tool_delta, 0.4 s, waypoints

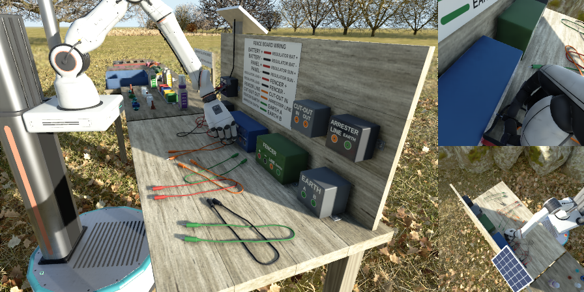R 54 469 1109, 23 93 29, 38 19 -91, 0, tips 24 53 155, 27 78 158, 9 65 88, -14 61 79, -31 60 72. Base. Camera 495, 0 42 91, 100 0 0

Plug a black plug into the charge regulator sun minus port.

R504500502500500500500t503517491i503483490m500500500r499501499l500500499 B500499500
